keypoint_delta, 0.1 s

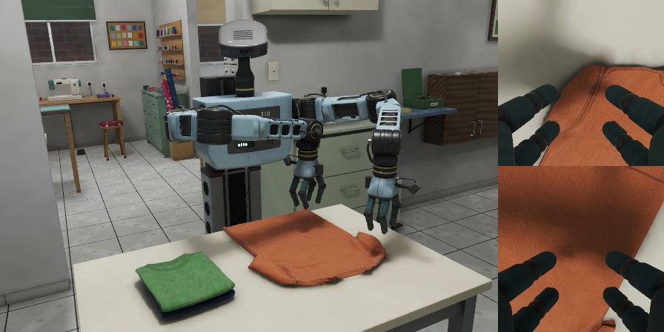R 164 455 1188, 0 100 -1, 72 1 70, 41, tips 18 -28 131, 19 29 131, -19 28 131, -19 -29 131. L 339 460 1014, 0 100 -1, -63 0 -78, 40, tips 19 28 131, 19 -28 131, -19 -28 131, -19 28 131. Base. Camera 548, -1 27 96, 100 4 0

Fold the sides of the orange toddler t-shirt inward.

R514522547498501510503500491t500500500i500500500m500500500r500500500 L502516509487500506511501495t500500500i500500500m500500500r500500500 B500500500
